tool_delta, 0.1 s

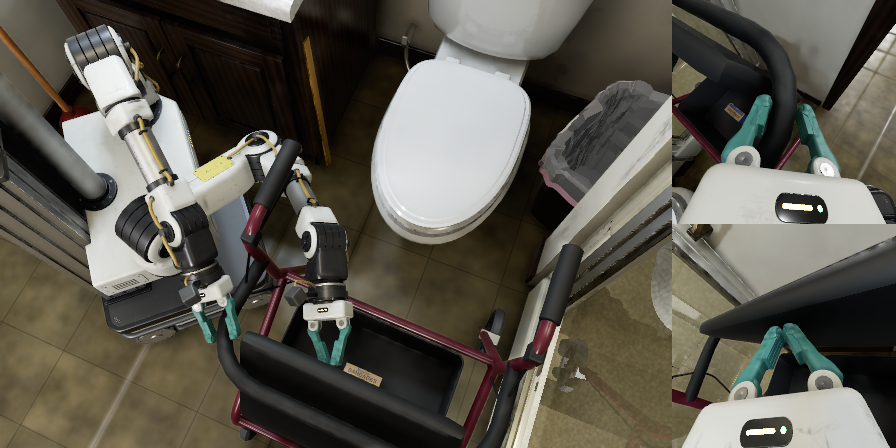R -47 932 143, 5 15 -99, -95 31 0, 0. L -231 946 191, 27 53 -80, -94 34 -9, 27. Camera 1687, -4 93 38, 100 4 0

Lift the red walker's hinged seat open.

R492500496502499500501 L498498500501500500473
